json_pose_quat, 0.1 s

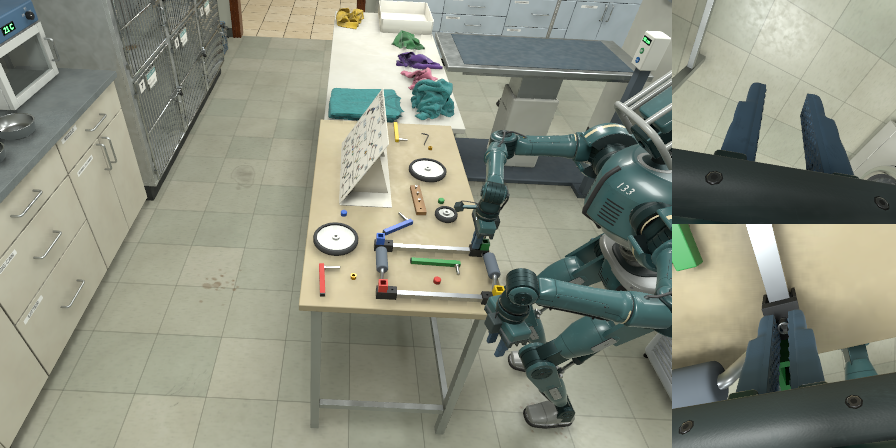R 453 2 868, 1 -3 -100, -2 -100 3, 9. L 511 447 952, 0 0 -100, -27 96 0, 28. Base. Camera 905 1104 1882, 0 -75 -66, -100 -3 4
{"right": {"position": [0.453, 0.002, 0.868], "rotation": [0.016, 1.000, -0.009, 0.008], "gripper": 0.009}, "left": {"position": [0.511, 0.447, 0.952], "rotation": [0.000, 0.135, -0.991, -0.002], "gripper": 0.028}, "base": [0.000, 0.000, 0.000]}

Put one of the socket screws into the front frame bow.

{"right": {"rotation": [0.019, 1.000, -0.009, 0.011], "gripper": 0.019}}
